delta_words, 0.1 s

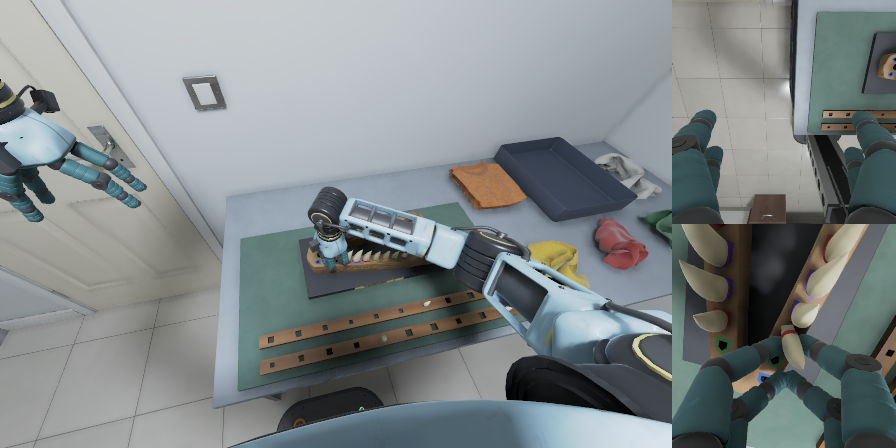R -11 609 351, 2 100 4, 51 2 -86, 7, tips 18 -6 128, 19 17 131, -19 6 130, -19 -3 130. L -380 282 268, 0 100 0, 98 0 21, 112, tips 19 66 131, 19 -66 131, -19 -66 131, -19 66 131. Base. Head -12 52. Camera 712, 0 79 61, 100 0 0

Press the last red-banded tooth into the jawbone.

R up 1 close 7t500519490i500466481m500470479r500529479 L right 0 B500500500
